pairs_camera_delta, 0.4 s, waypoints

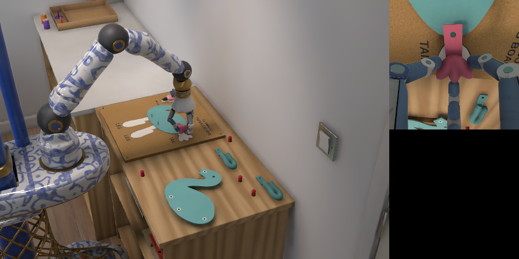R -39 -5 1950, 3 84 54, 100 -2 -3, 41, tips 0 -28 146, 25 15 146, -25 14 147. Base. Camera 1151, -2 -83 -56

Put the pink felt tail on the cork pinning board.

position x=-2 y=+2 z=+6 rotation rx=+0.1 ry=+0.8 rz=+0.4 grip=-15 thumb thumb_x=+0 thumb_y=+5 thumb_z=-2 index index_x=-8 index_y=-3 index_z=-3 middle middle_x=+8 middle_y=-4 middle_z=-3 | base forward=+0 left=+0 turn_left=+0.0
